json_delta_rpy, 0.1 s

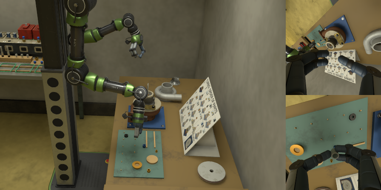R 360 -326 93, 1 8 -100, 15 99 8, 7, tips 0 -12 129, 12 12 130, -12 11 130. L 351 141 322, 13 -58 -81, 60 69 -40, 21, tips 0 19 129, 12 -18 131, -12 -19 130. Base. Camera 341 -1667 1184, 2 85 -53, 100 0 4

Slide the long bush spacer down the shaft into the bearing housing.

{"right": {"position": {"x": 3.5, "y": 20.6, "z": 13.4}, "rotation": {"roll": -0.1, "pitch": -0.1, "yaw": 4.9}, "grip": 0.00}}
